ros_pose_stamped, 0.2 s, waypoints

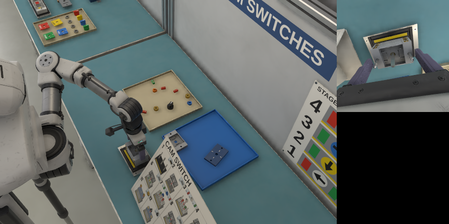R 524 51 78, 1 0 -100, -16 99 -1, 99. Base. Camera 402 -658 1153, 22 60 -77, 94 -34 0
pose: {position: {x: 0.5244, y: 0.0514, z: 0.0777}, orientation: {x: -0.081, y: 0.997, z: -0.002, w: 0.003}}
gripper: {position: 0.0992}
base: {forward: 0.0000, left: 0.0000, turn_left: 0.000}

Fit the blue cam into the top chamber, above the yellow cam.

pose: {position: {x: 0.5264, y: 0.0524, z: 0.1167}, orientation: {x: -0.083, y: 0.997, z: -0.001, w: 0.003}}
